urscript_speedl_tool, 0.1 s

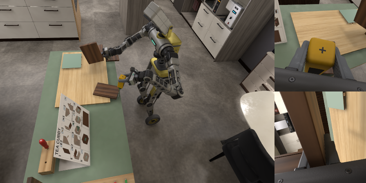R -274 995 1210, -95 26 -17, 25 97 6, 16. L -24 843 804, -84 47 26, 29 0 96, 42. Base. Camera 2019, 8 77 63, 99 -11 0

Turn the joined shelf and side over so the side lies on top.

speedl(in_tool([-0.027, -0.019, 0.006, 0.03, 0.00, 0.56]), a=5) # right
rq_move(253) # right
speedl(in_tool([0.000, 0.000, 0.000, 0.00, 0.00, 0.00]), a=5) # left
rq_move(181) # left
set_base([0.000, 0.000, 0.00])
